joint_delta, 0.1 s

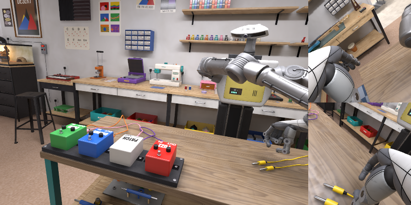R joints 103 0 -112 39 -55 111 23, 573 66 61, 17 -27 -95, -84 -54 1, 12, tips 16 31 122, 18 71 124, 7 47 80, -11 44 71. L joints 45 76 -8 128 76 -99 51, 559 379 286, 0 0 -100, -100 0 0, 104, tips 9 10 133, 25 -112 135, 6 -113 135, -11 -113 131. Torso joints 664. Base. Camera 1285 -189 382, -92 -30 -26, -32 95 5

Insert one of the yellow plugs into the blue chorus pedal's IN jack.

R488489493482494494494500t500500500m500500500r500500499 L499500501500500501500500 B500500500
